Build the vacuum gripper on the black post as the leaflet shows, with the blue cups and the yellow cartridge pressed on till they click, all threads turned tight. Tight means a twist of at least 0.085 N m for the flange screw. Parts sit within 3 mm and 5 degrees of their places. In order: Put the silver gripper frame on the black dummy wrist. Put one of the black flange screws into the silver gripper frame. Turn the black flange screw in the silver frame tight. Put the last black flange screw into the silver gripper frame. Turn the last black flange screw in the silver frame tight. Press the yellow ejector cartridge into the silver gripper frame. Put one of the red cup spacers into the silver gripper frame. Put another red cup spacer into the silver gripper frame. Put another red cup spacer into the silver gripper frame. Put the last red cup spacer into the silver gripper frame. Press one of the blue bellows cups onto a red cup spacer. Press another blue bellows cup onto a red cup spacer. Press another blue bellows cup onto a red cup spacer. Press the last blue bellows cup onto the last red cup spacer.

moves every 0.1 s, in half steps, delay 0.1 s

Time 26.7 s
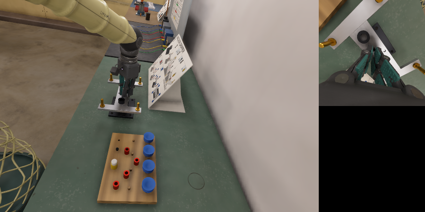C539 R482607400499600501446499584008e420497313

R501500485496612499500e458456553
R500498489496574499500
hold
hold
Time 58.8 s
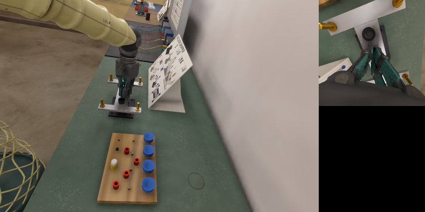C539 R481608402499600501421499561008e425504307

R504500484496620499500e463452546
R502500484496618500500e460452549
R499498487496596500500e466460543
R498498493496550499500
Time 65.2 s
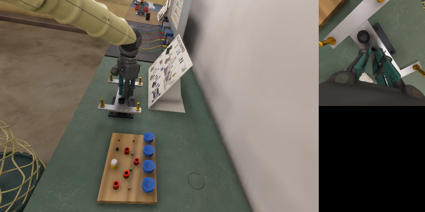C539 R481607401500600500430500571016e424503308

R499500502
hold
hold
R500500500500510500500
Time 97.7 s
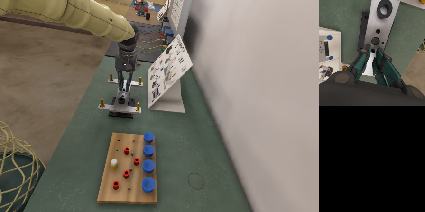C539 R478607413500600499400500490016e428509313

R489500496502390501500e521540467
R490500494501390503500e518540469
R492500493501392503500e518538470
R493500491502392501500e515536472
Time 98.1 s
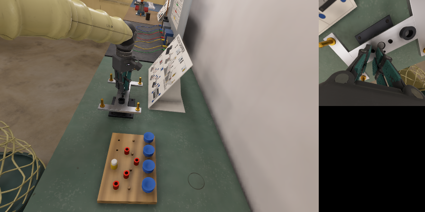C539 R475607412500600499440499420016e433518306

R496500488500396500500e514536473
R498500489500408500500e513532477
R500500496500448500500
R500500500500484500484
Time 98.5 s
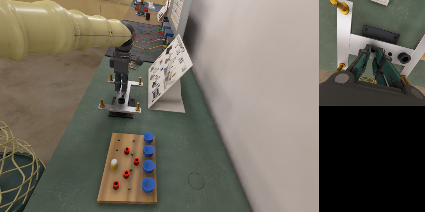C539 R475607410500600499506499400016e436525300

R497500501500498500500
hold
hold
R500500500500514500500
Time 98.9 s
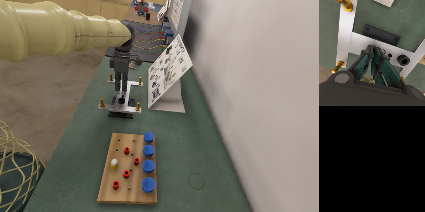C539 R475607410500600499509499400008e436526299

R500500506500552500500
R501502509498588499500e489472524
R504502512498606499500e487468529
R505502510498608499500e485466528
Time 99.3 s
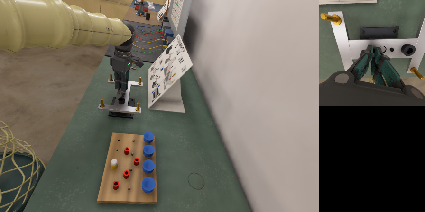C539 R475607411500600499465499406008e435522302

R507502509498608499500e482462530
R509500505498610499500e482462530
R511500504499610497500e480462531
R512500502499614497500e477460532
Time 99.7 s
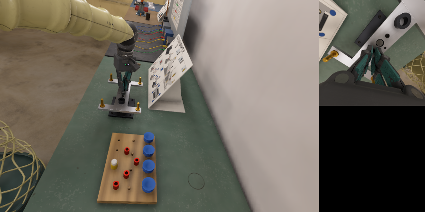C539 R477607413499600500407499462008e431515308

R511500500498614499500e476458536
R512500496498614499500e473456537
R511500494496614499500e470456540
R510500491496618499500e467456541
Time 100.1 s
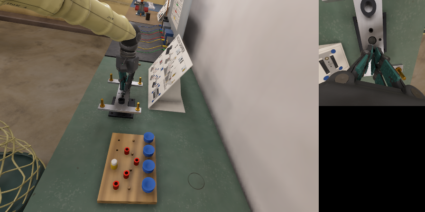C539 R479607413499600501411499545008e426506315

R508500490496620499500e464454544
R504500489496620499500e462454548
R502500488496618499500e459454551
R499500487496618499500e456456554
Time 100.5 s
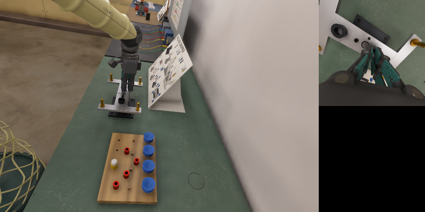C539 R481607411500600500479500598008e419497323

R497500486496620499500e452458559
R492500488496620500500e450460564
R493500491496600500500e456468558
R495500496498554499500
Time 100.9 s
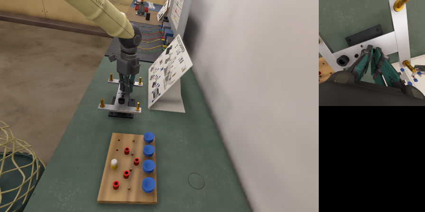C539 R481608408500600500563500578008e410488335

R496500499498516499500
hold
hold
R498500499500498500510
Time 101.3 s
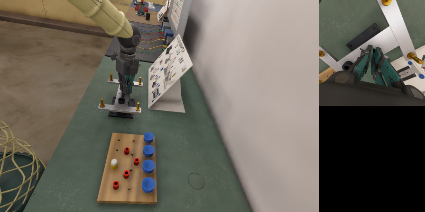C539 R480608408500600500574500568008e407486339

R498500499500498500508
R499500502
hold
R501500503500480500500
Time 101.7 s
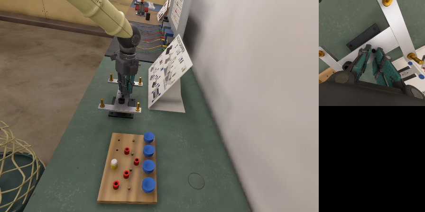C539 R480608408500600500573500568016e407486339

R504500506500434500500
R507500509499396502500e546534447
R506500511501382503500e551542440
R502500511502382501500e547544445
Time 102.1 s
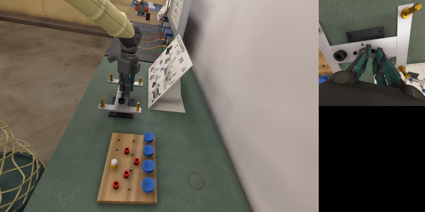C539 R481607409500600499527501596016e412490333

R497500514502382501500e543544450
R495500513502380501500e541544456
R493502512502380501500e537544459
R490500509502382501500e534544462
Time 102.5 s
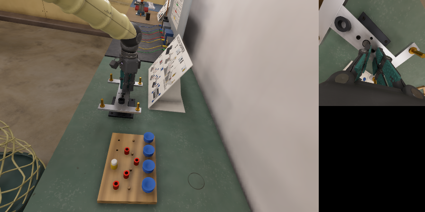C539 R480607412500600499441500581016e421499322

R489500506502384501500e531544463
R488500504502386501500e529542464
R487502501500386500500e525542467
R487500499500388500500e523540468
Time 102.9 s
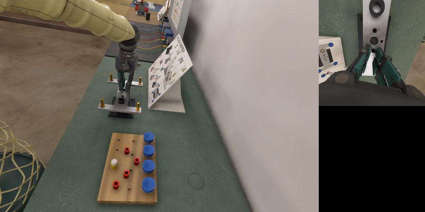C539 R478607413500600499400500507016e428508314

R486500497501388503500e523542468
R489500496501390503500e520538469
R492502493502390501500e518538470
R493500491502392501500e516538470
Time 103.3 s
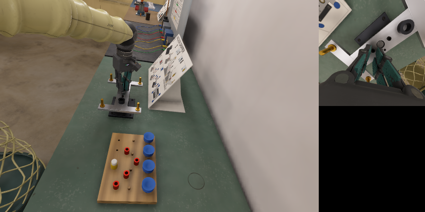C539 R476607412500600499428499431016e432517307

R494500489502392501500e515536472
R496500488500394500500e514536473
R499500491500416500500
R500500496499456502500
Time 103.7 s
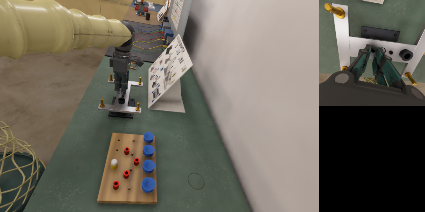C539 R475607410500600499498499400016e435524300

R497500501499488502484
R499500504500500500500
hold
R500500500
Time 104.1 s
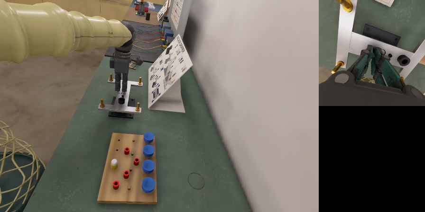C539 R475607410500600499509499400008e436526299

R499500502500520500500
R500500506500560500500e493482512
R501500509498592499500
R505500510498606499500e486466525
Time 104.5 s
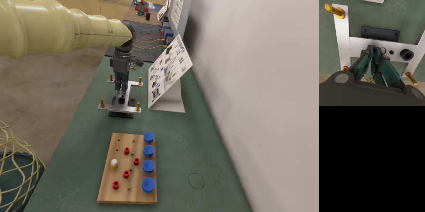C539 R475607411500600500480500402008e435524301

R505500510498608499500e487468527
R507500509499610497500e485464528
R509500505499608497500e482462530
R511500504498612499500e479460533
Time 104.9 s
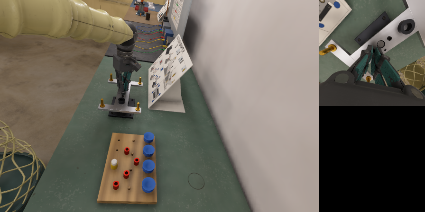C539 R476607413500600500415500448008e432517306

R512500502498612499500e478460535
R511500498496614499500e476458536
R512500496496614499500e473458537
R511500494496614499500e471456538
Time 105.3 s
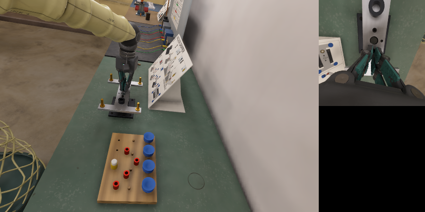C539 R479608413499600500404499529008e428509313

R510500491496618499500e467454541
R506500490496620499500e465454542
R504500489496618499500e461454545
R501500487496618499500e458454548
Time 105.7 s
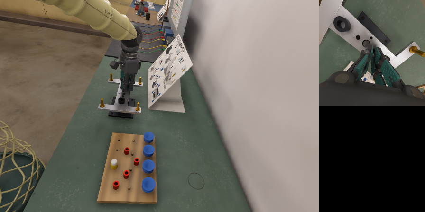C539 R481608411499600500462499592008e422500321

R499500487496620499500e454454553
R494500487496620499500e452456559
R492500488496620499500e450458562
R493500491496592500500e458470553
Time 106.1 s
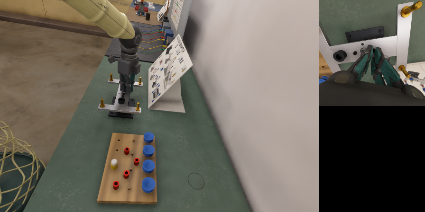C539 R481608408500600500549500587008e413490331

R495500496497544501500
hold
hold
R498500499500500500510
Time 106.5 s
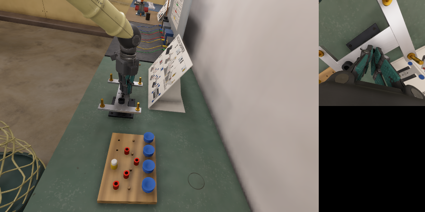C539 R480608408500600500573500568008e407486338

R498500499500500500508
hold
hold
R501498503500490500500
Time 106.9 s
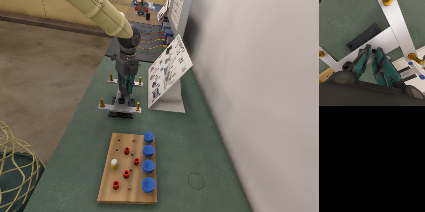C539 R480608407500600500573500568016e407486338

R504498506500450500500
R505500508500406500500e539530453
R506502511502384501500e550542442
R504500512502380501500e549544446
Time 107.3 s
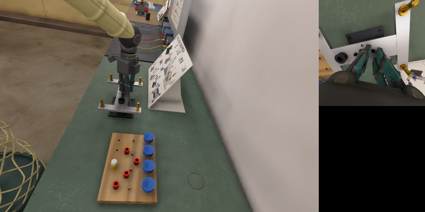C539 R481608409500600499534501594016e412489333

R499500515500380500500e545544451
R494500515500380500500e541546456
R493502512501380503500e537546459
R492502510501380503500e535546460
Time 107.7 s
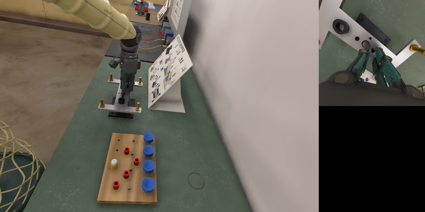C539 R480608412500600499448501585016e421499322

R491500507502382501500e531542463
R487500506502386501500e526540465
R486500503502386501500e525540467
R487500499502386501500e524542466
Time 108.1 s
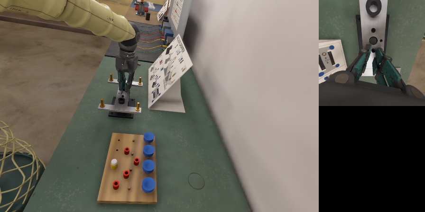C539 R478608413500600499401500514016e428508314

R486500497501388503500e523540468
R489500496499390502500e520540469
R491500495500392500500e518538470
R491502490502392501500e516538470
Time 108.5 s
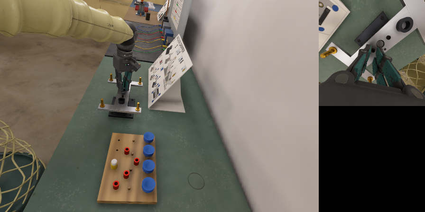C539 R476607413500600499424499435016e432517307

R494500489502392501500e515536472
R496500488502394501500e514534473
R497500490501404503500e512532479
R500500496499442502500e506518490
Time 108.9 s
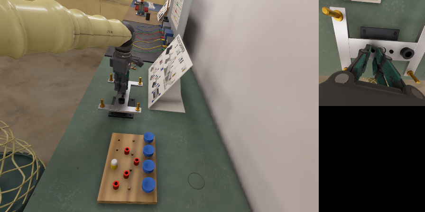C539 R475607410500600500492500400016e435525301

hold
hold
hold
hold
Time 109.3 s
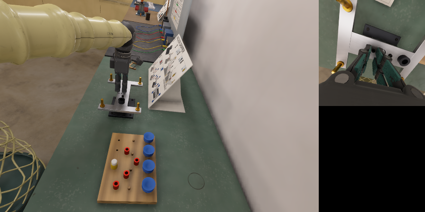C539 R475607410500600499509499400016e436527299

R499500502500500500484
hold
hold
hold
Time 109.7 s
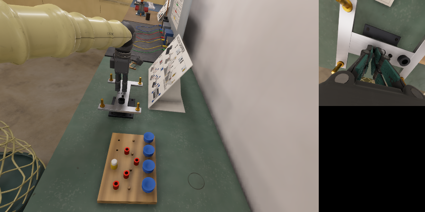C539 R475607410500600499509499400008e436527299

R499498502500508500500
R500498506500544500500
R500498511501582498500e491474518
R502500511499602497500e489470524
